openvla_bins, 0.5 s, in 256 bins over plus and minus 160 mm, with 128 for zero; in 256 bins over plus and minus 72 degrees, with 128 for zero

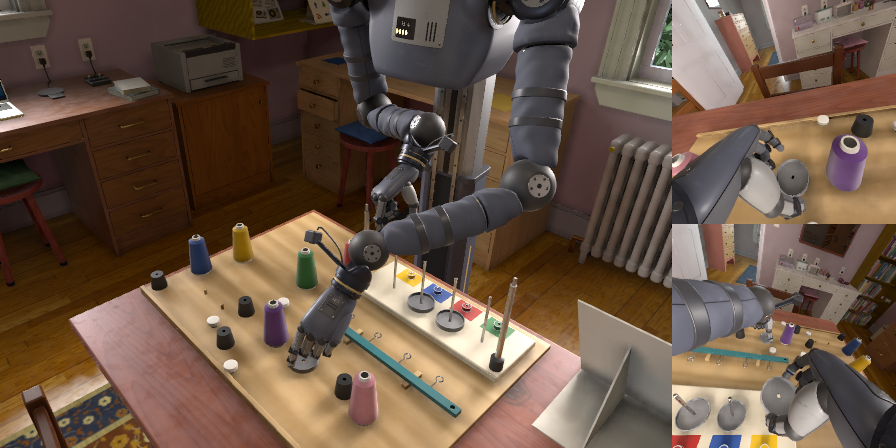R 128 15 1067, 14 96 22, -92 21 -33, 35, tips 16 12 124, 15 80 125, 6 45 63, -10 43 56, -22 42 50. L -60 228 956, -30 72 63, 45 -47 76, 49, tips 15 -3 124, 15 -90 126, 6 -44 74, -10 -41 66, -21 -39 60. Base. Camera 746, -1 -85 -52

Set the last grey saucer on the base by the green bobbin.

128 133 130 128 128 128 53 128 128 128 128 128 128 128 128 128 128 128 128 128 128 128 128 128 128 128 128 128 131 128 128 128 128 128 128 128 128 128 128 128 128 128 128 128 128 128 128
